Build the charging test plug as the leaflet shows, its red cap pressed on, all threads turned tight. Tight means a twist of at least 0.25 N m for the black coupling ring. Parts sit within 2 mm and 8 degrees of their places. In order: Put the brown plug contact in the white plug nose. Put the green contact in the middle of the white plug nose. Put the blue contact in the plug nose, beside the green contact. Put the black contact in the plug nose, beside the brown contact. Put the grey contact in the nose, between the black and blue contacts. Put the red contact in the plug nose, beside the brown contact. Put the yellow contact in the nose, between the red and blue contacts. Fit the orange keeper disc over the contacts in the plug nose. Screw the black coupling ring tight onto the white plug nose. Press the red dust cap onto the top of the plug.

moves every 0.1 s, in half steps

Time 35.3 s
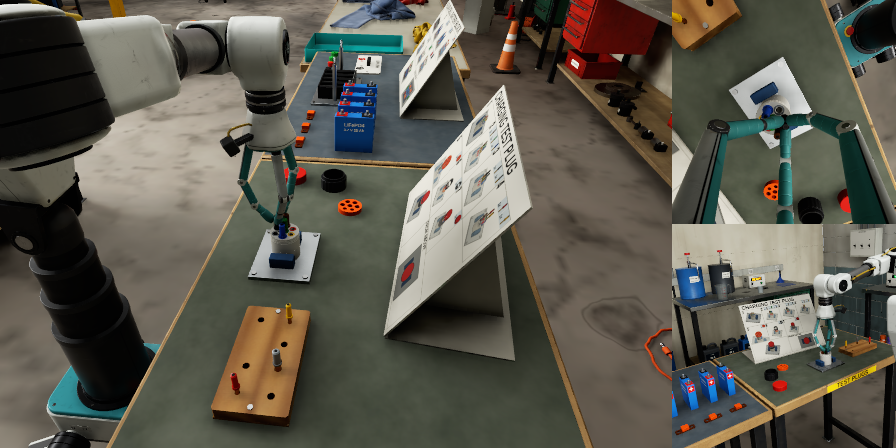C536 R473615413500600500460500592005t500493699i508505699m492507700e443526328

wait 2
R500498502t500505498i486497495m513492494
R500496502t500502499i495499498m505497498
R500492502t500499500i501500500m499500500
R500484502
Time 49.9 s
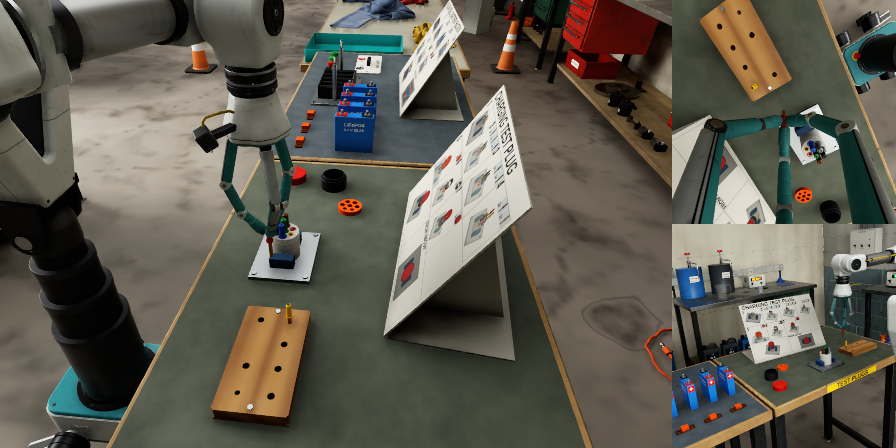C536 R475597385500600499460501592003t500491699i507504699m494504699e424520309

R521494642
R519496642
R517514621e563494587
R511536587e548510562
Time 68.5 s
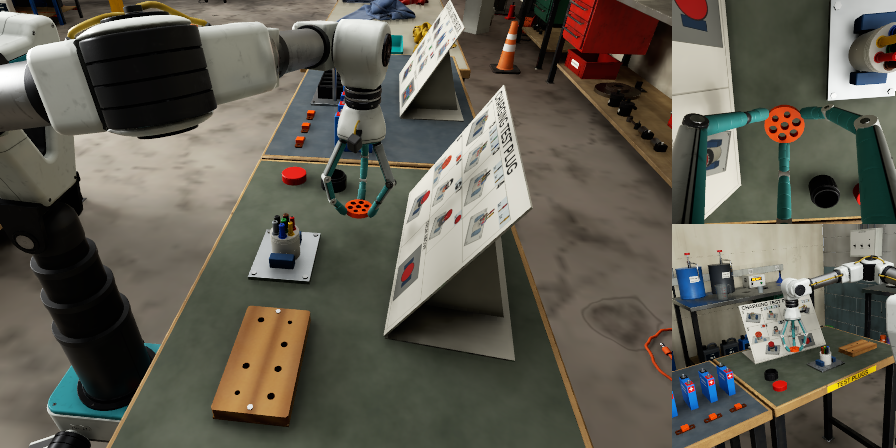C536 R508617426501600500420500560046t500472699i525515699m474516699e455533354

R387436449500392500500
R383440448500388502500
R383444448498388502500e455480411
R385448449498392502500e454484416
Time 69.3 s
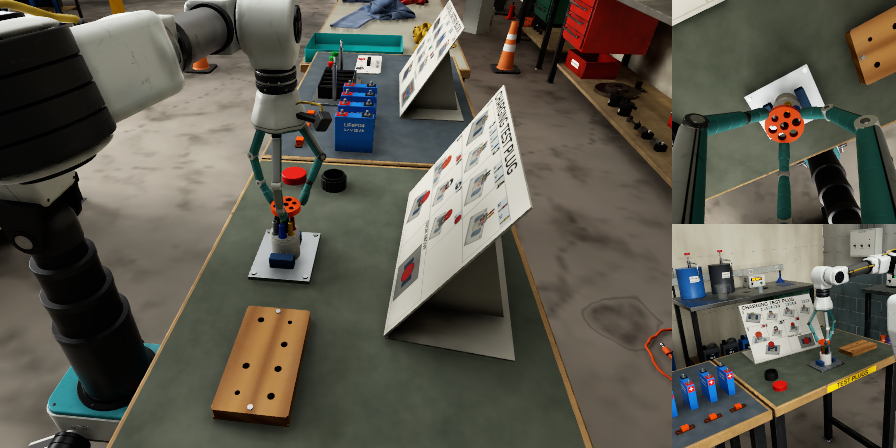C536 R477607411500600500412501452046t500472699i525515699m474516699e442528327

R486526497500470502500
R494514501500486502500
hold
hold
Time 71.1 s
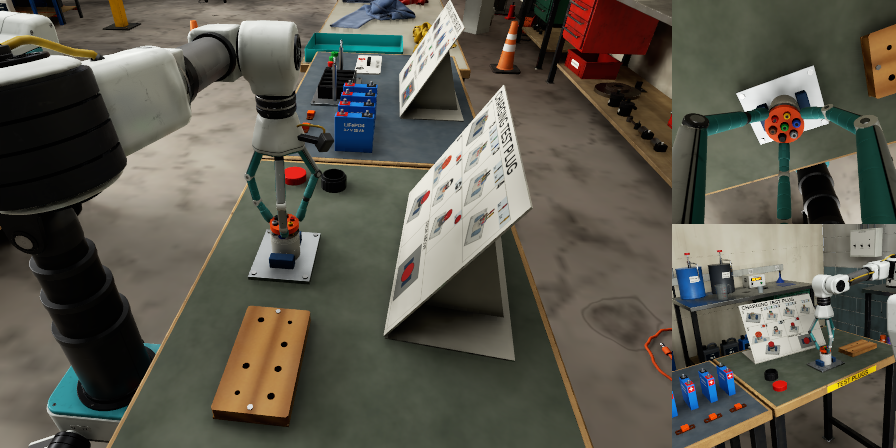C536 R477616411500600500417500444046t500472699i525515699m474516699e443534327

R497514504
R497514504
R500510502
hold
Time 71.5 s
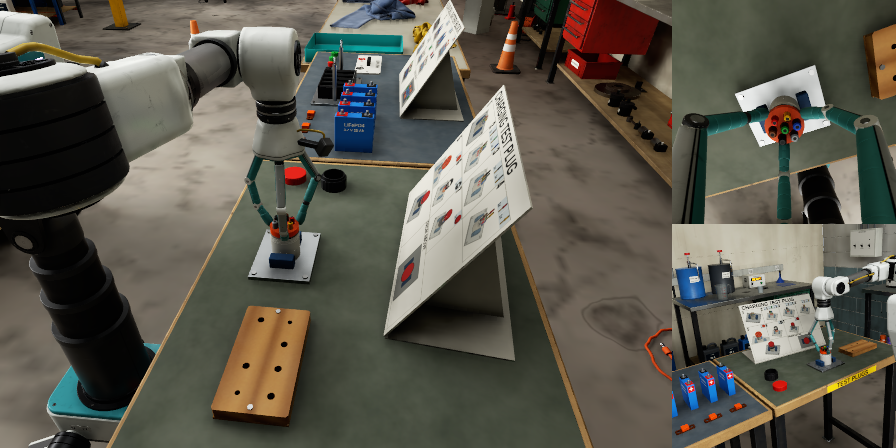C536 R477618411500600500417500444046t500472699i525515699m474516699e444535327

R500504502
hold
R500498502
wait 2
Rm519490495
hold
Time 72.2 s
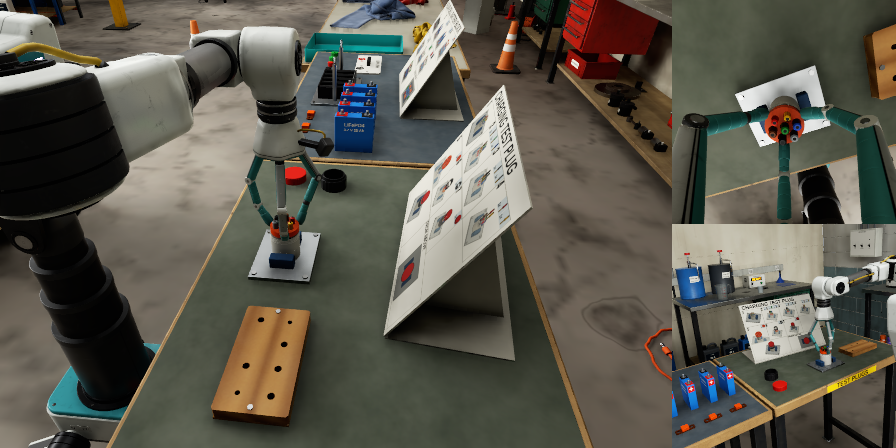C536 R477618411499600500417500444046t500472699i525515699m474516699e444535327

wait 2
R498498502t500506499i491495498m510495498
Rt500501500i500500501m500500501
R498496502t500499500i501500500m499500500
R498492502
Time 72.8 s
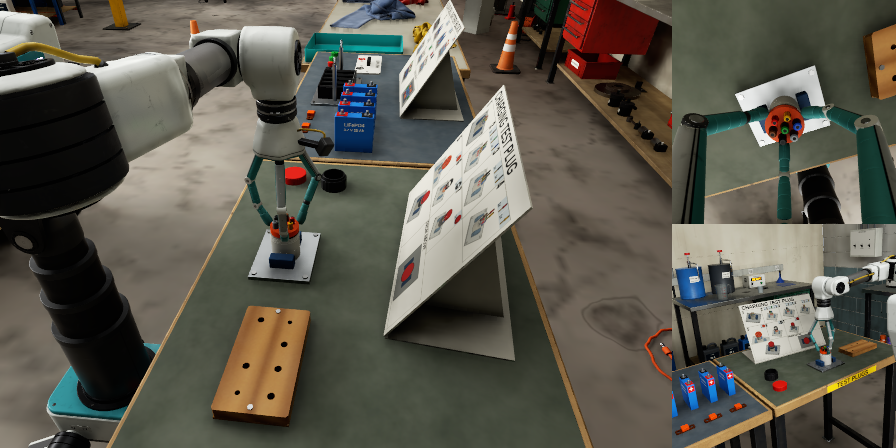C536 R477617411499600500417500444049t500470699i527516700m472517700e444535327

R497478504498500498500i500500499m500500499
R499462506t500499500i501500500m499501500
R504452525t500492500i507504500m494504500
R514450547t500488500i509505500m492504500
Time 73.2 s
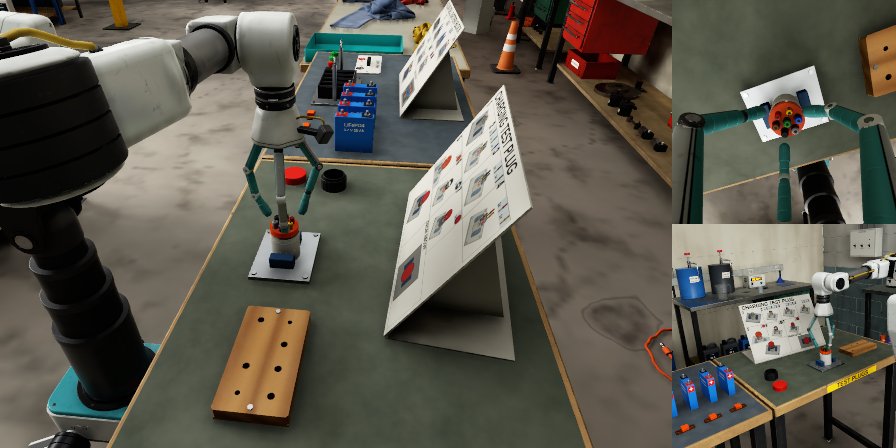C536 R477612413500600500417500444060t500465699i531518700m468519699e444533327

R526464582t500491501m494503500
R537484610e547490598
R541498630e551498619
R544502638e548504627
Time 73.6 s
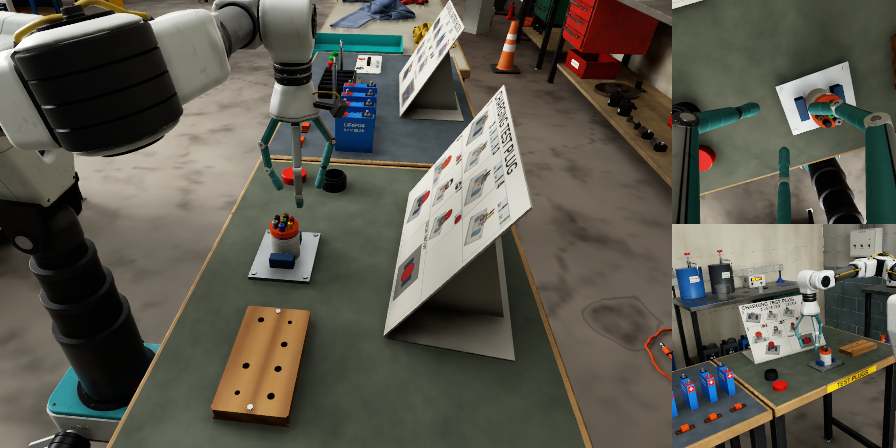C536 R483609430500600499417500444070t500458700i536521699m464521699e451530342

R544504638e541510630
R544504638e533510632
R544504636e525512633
R544506636e517514639
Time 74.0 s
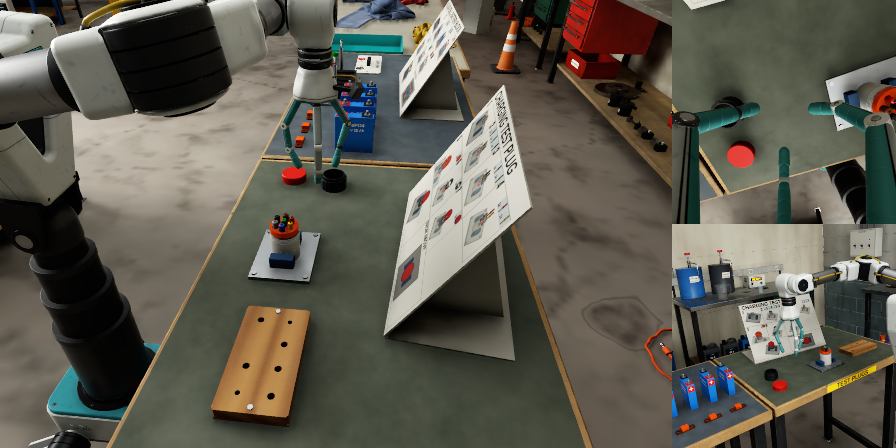C536 R491610452500600499417499444070t500458700i536521699m464521699e457531365

R543516634
R540526625
R531542599
R520554569
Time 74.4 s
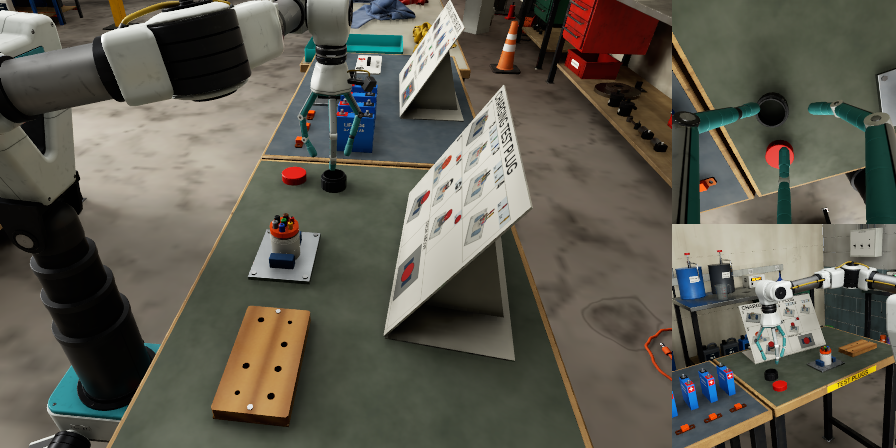C536 R497615471500600499417499444070t500458700i536521699m464521699e458536387

R509556538
R505544519
R501528508
hold
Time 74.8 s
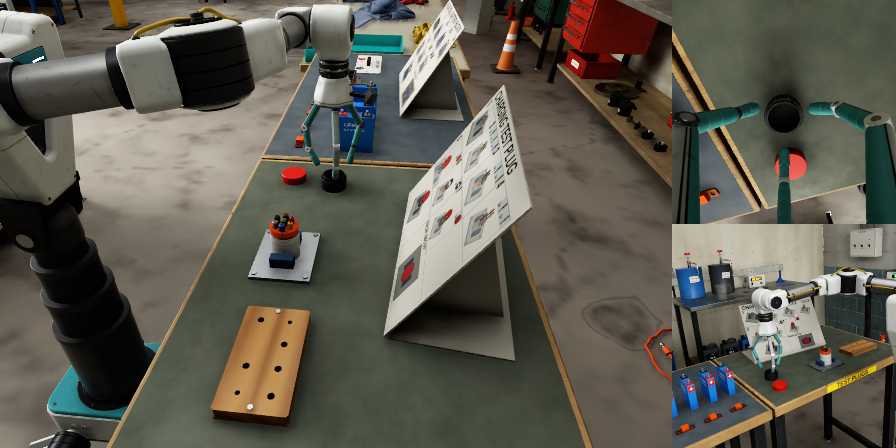C536 R498622475500600499417500444070t500458700i536521699m464521699e458541392

R498504500
Re500498500
hold
hold
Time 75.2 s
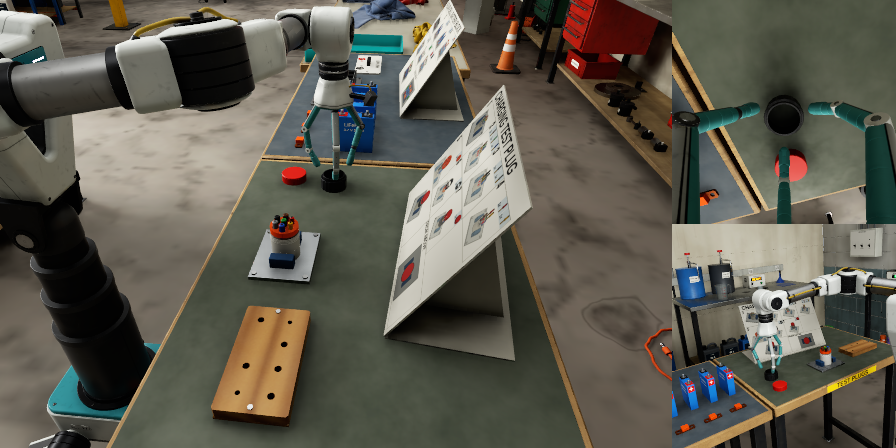C536 R499623475500600499417500444070t500458700i536521699m464521699e458541392

hold
R498508502
R498518502502500500500
R498530502
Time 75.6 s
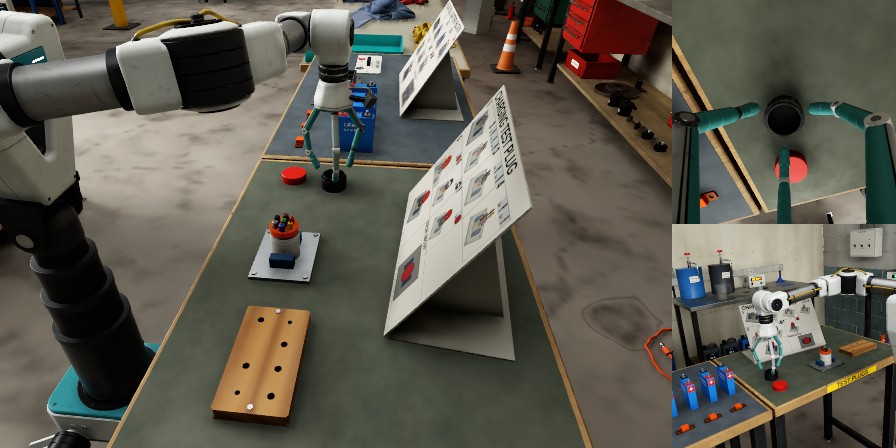C536 R498625475500600500417500444070t500458700i536521699m464521699e458542392

R498536500
R498532500
R498526502t500503500i498499500m502498500
R498518502t500505500i496497500m504497500
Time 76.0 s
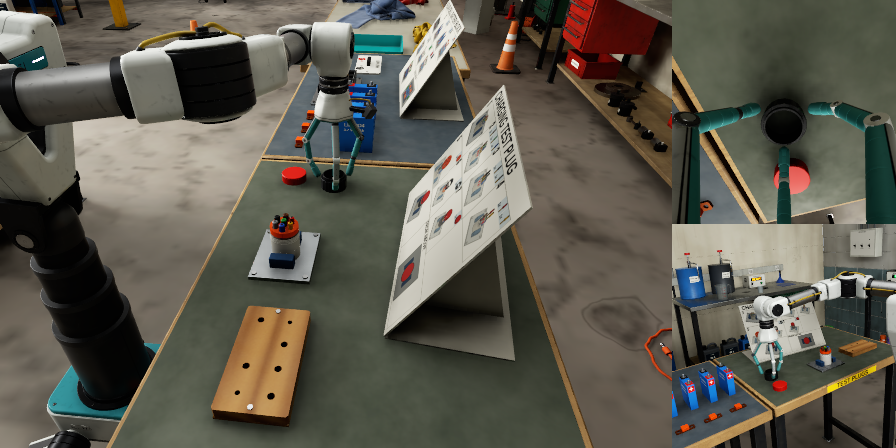C536 R498630475500600500417500444068t500460700i535520699m465520699e459545392

Rt500505500
Rt500506500i496498500m504498500
Rt500506500i496498500m504498500
Rt500506500i496498500m504498500
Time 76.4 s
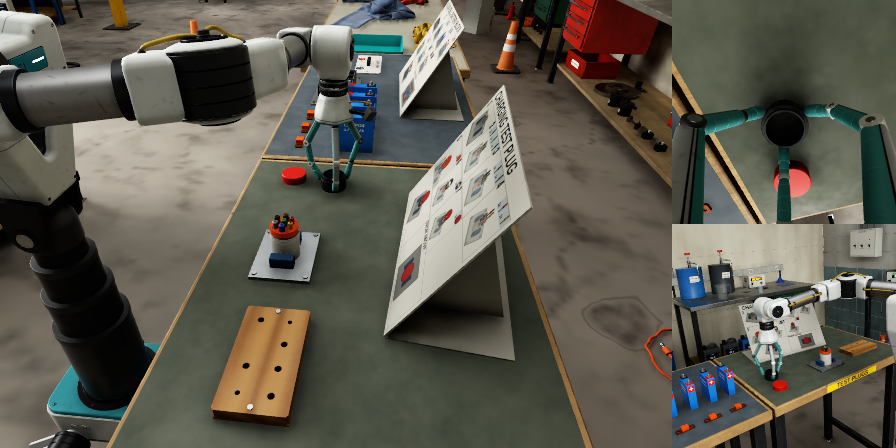C536 R499631475500600500417500444056t500467700i531518700m470518700e459546392

Rt500501500i496498500m500499500
Rt500508498i490494498m510494498
Rt500517495i480488494m521488494
Rt500524493i472483491m530483490
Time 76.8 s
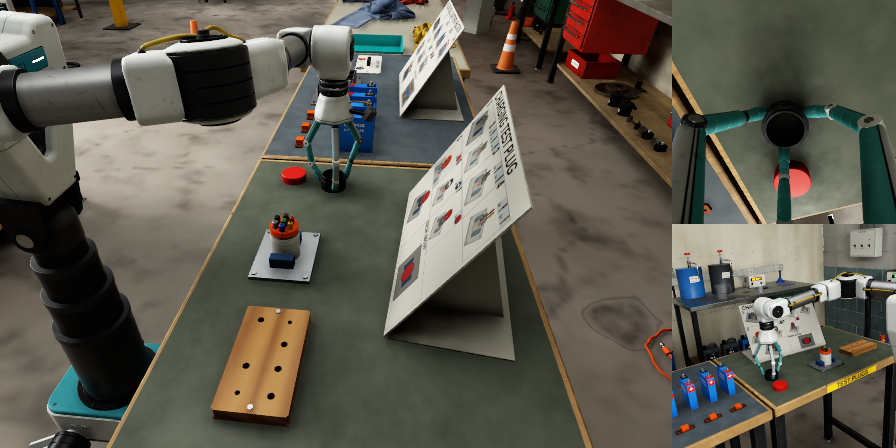C536 R498631475500600500417500444052t500470699i529517699m471517699e459546392

hold
R498500500t500521494i472483490
hold
hold
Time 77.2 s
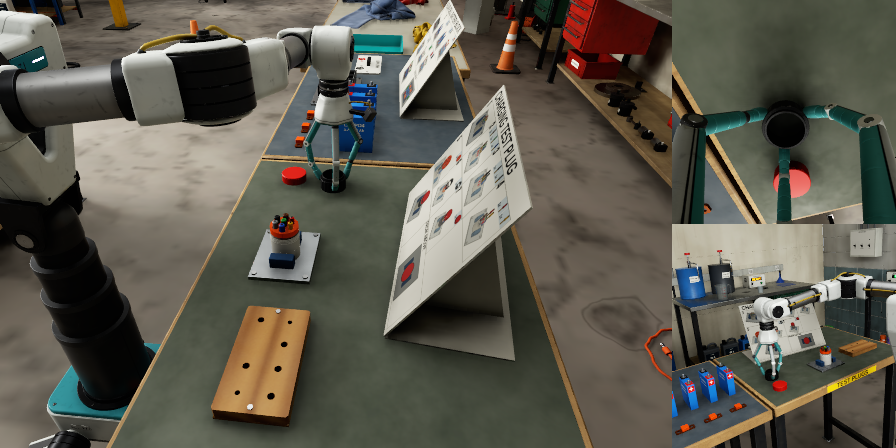C536 R499631475500600500417500444052t500470699i529517699m471517699e459546392

R496486499e500488502
R496470499
R494446491498496500500
R490432478498492500500
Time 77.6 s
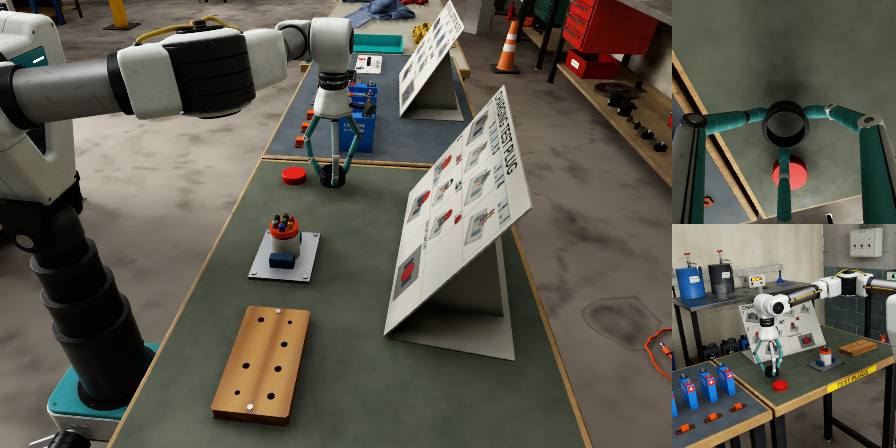C536 R498626474500600500418500443052t500470699i529517699m471517699e459543391

R479426449500486500500
R470432419500482500500e501456407
R460440395500478500500e497456384
R456448382500476502500
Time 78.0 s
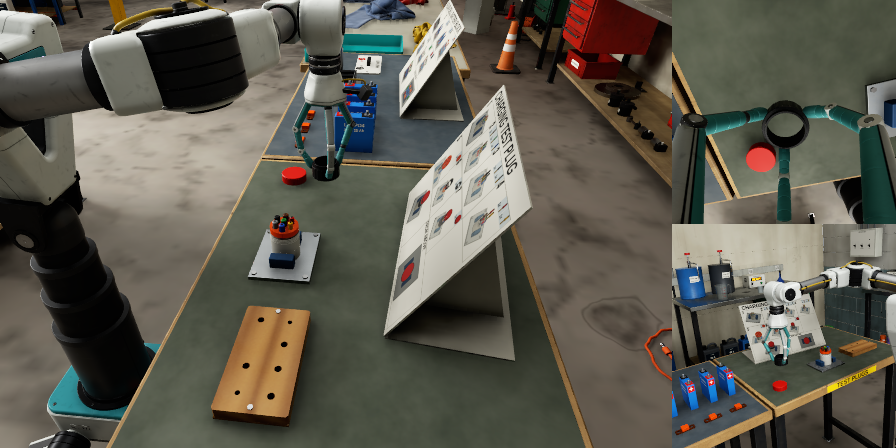C536 R494615461501600500424501435052t500470699i529517699m471517699e459536378

R453454378500476502500
R454456376500474502500
R453456378498474502500i472484491e470476373
R453456378498474502500e464476375
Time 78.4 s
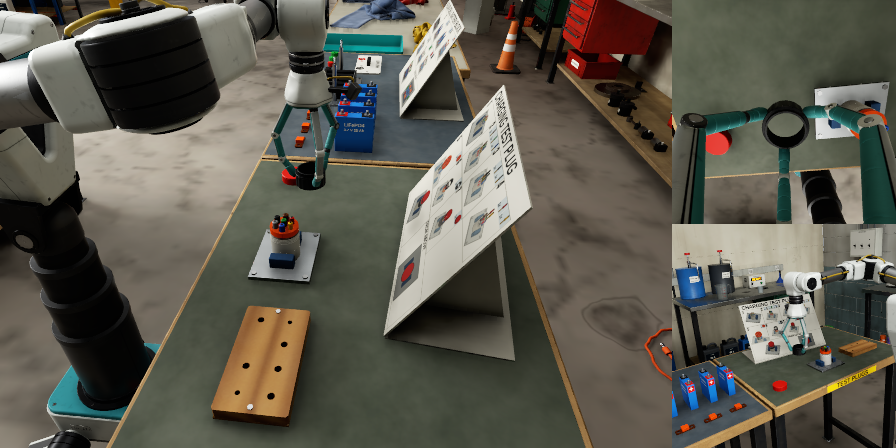C536 R486608440501600500434501425052t500470699i528517699m471517699e455532356

R453456380498474502500e459480381
R454458382498474500500e450484383
R456472384500476500500t500520495m530484490e447494387
R459494391498476502500
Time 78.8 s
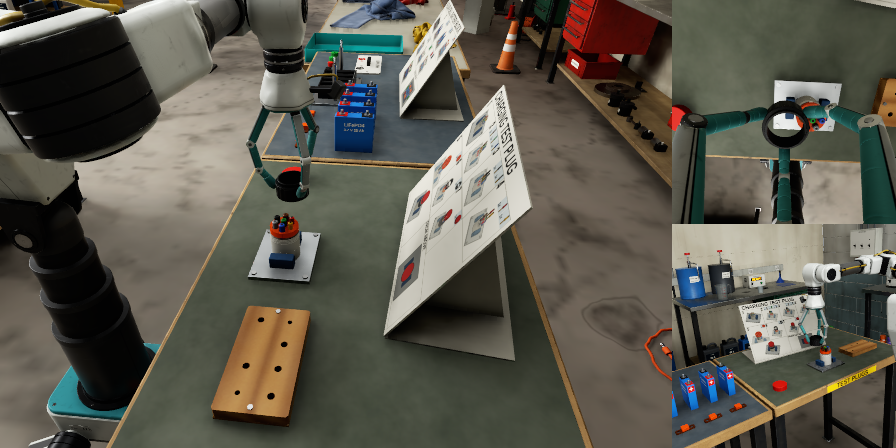C536 R479603420501600501445501416052t500470699i529517699m471518699e448529336

R468522419498478502500
R480542452498480502500
R489548480
R495540495
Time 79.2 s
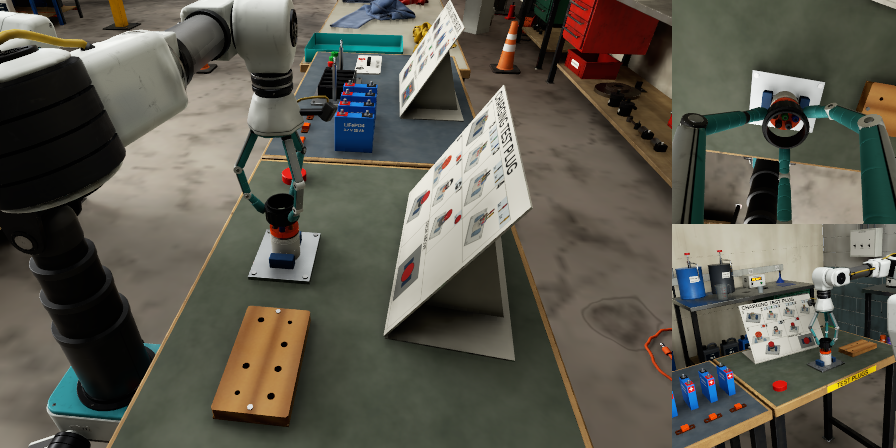C536 R476609412500600500454500411052t500470699i529517699m471518699e443533327

R498524502
hold
hold
Ri471484490
hold
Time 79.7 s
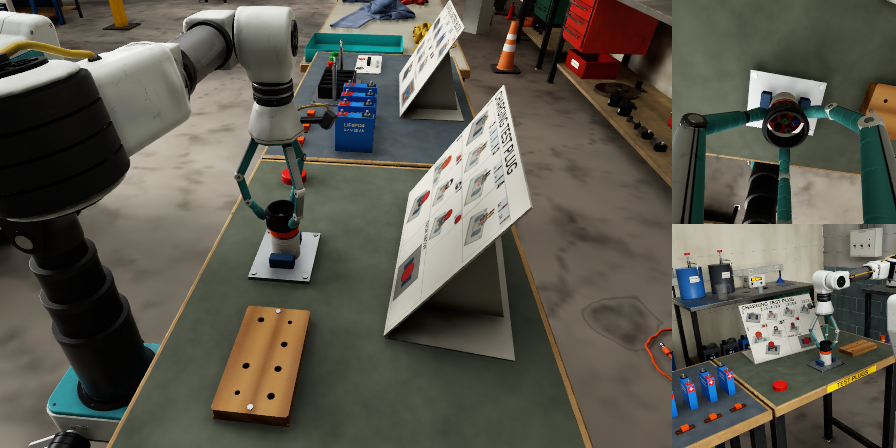C536 R476611412500600500454500411052t500470699i528517699m471518699e444535327

hold
R500498502
R502502502
R502506502
R500510502
R499512504
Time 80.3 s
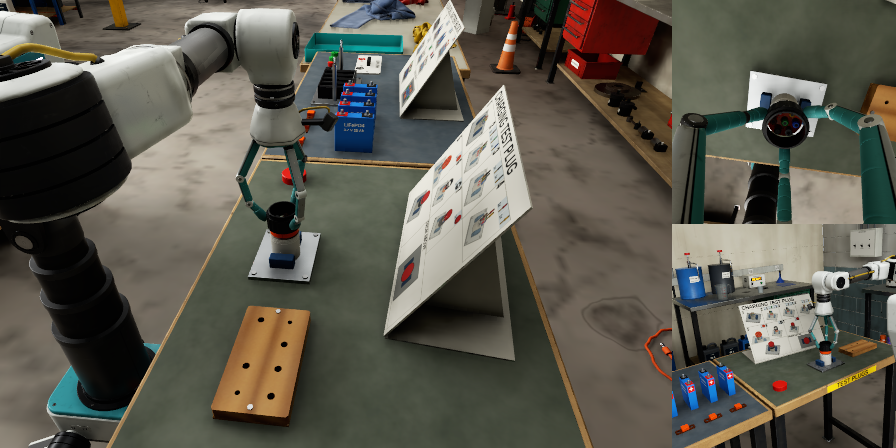C536 R477612412500600500454500411052t500470699i528517699m471518699e444535327

R497512504
R497512504
R498514502
R498514502
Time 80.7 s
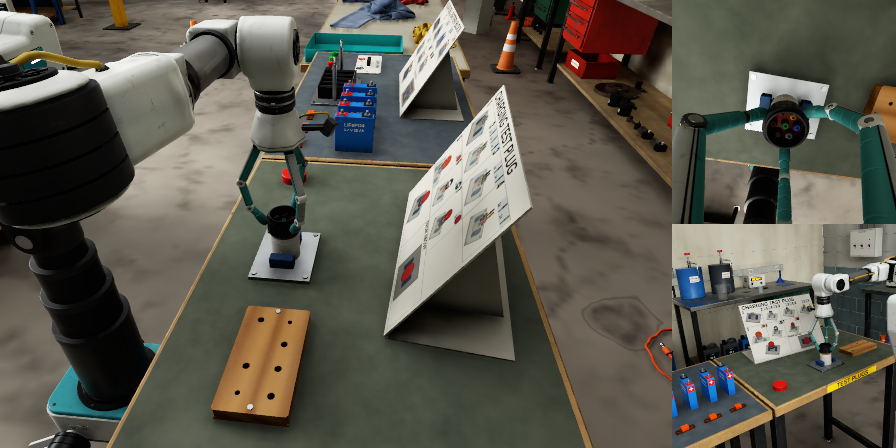C536 R476615412500600500454500411052t500470699i528517699m471518699e444537327

R498514502
R498510502e497504493
R498506502e498500498
hold
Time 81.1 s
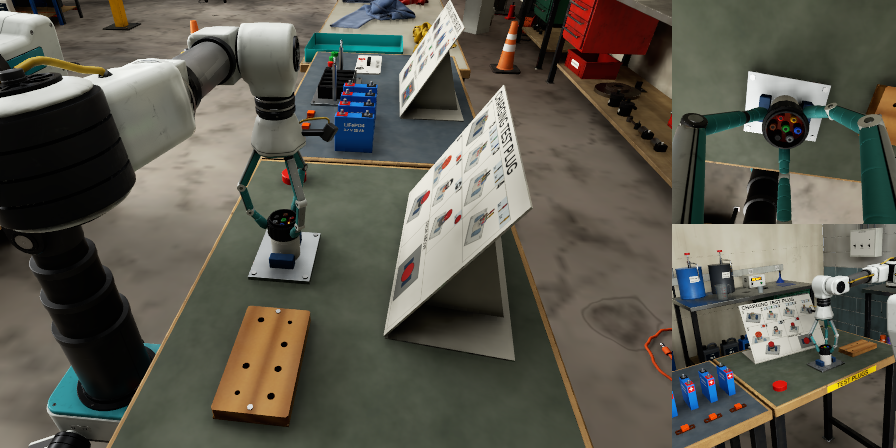C536 R476617412500600500454500411052t500470699i528517699m471517699e444537327

Ri471485490
hold
hold
R498502502500514500500
R498502502500550500500
